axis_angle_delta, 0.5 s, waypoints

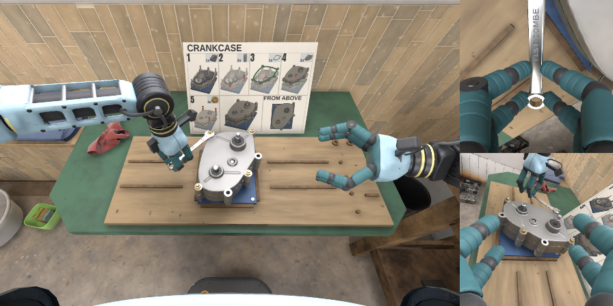R 365 -190 253, 26 93 -27, 93 -16 34, 70, tips 18 -43 129, 19 43 130, -19 43 129, -19 -43 130. L 437 145 121, 0 0 -100, -66 -75 0, 6, tips 19 11 131, 19 -11 130, -19 -14 131, -19 14 131. Base. Head 0 55. Camera 124 -1 606, 57 0 -82, 0 -100 0

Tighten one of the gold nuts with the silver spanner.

right position: 0.0 0.0 -0.1; rotation: 0.02 0.87 0.50 0.5; thumb: 0.0 0.0 0.1; middle: 0.0 -0.1 0.0
left position: 3.8 3.1 0.1; rotation: 0.00 0.00 -1.00 21.1; gripper: 0.0; thumb: 0.0 -2.3 -1.2; index: 0.0 3.9 -3.0; middle: 0.0 3.8 -2.7; ring: 0.0 -3.9 -2.7
base: 0.0 0.1 0.0
head: 0.1 0.0
